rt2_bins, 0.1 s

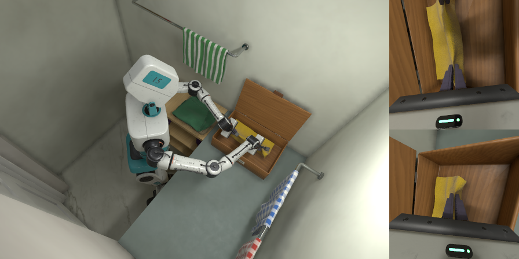R 741 -185 898, 50 16 -85, -66 -57 -49, 6. L 612 -35 897, 50 15 -85, -66 -58 -48, 6. Base. Camera 93 -759 2303, 15 49 -86, 98 -21 5

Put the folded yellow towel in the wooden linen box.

0 123 124 123 123 133 128 246 123 123 123 124 133 126 244 128 128 128
